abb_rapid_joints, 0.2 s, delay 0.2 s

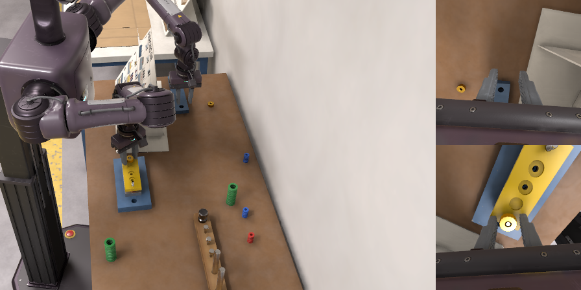R joints 95 -11 -119 112 -60 -6 71, 240 62 81, 0 0 -100, -66 -75 0, 34. L joints 113 69 -129 117 -71 -1 62, 394 319 151, 0 0 -100, -96 -28 0, 32. Torso joints 852. Base. Camera 526 -1164 1401, 1 71 -70, 99 8 8
T_ROB_R: MoveAbsJ [95.5,-10.7,-119.4,112.1,-59.7,-6.0,71.3], vmax, fine, tool0;
T_ROB_R: g_MoveTo 34.0;
T_ROB_L: MoveAbsJ [112.9,68.6,-128.7,117.5,-70.8,-0.6,62.2], vmax, fine, tool0;
T_ROB_L: g_MoveTo 32.5;
Set_torso [851.8];
Set_base [0.0,0.0,0.0];

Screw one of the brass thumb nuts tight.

T_ROB_R: MoveAbsJ [95.6,-10.7,-119.7,112.1,-59.3,-6.0,18.2], vmax, fine, tool0;
Set_torso [852.6];
Set_base [0.0,-0.1,0.0];
